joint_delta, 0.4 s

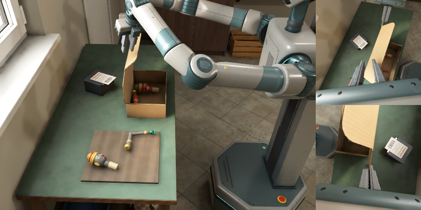R joints 96 26 -74 56 -86 101 -57, 770 -217 204, 1 21 -98, 100 -2 0, 2. L joints 100 16 -63 63 -91 96 -14, 765 48 332, 23 -35 -91, -89 -46 -4, 26. Torso joints 598. Base. Camera 611 1220 967, 1 -78 -63, -100 -2 0

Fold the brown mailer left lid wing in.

R500499500499501501499498 L532472473318524600181511 B500500500
